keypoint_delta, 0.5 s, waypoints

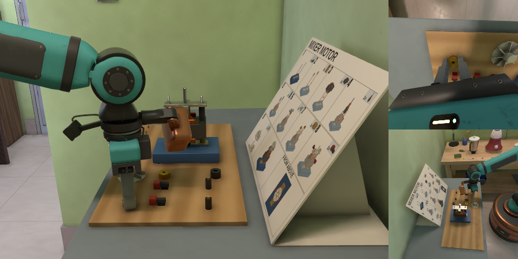R -129 353 621, 0 100 0, -22 0 98, 22. Camera 379, -1 34 94, 100 3 0

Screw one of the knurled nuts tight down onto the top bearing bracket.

R518453530498500522503500477
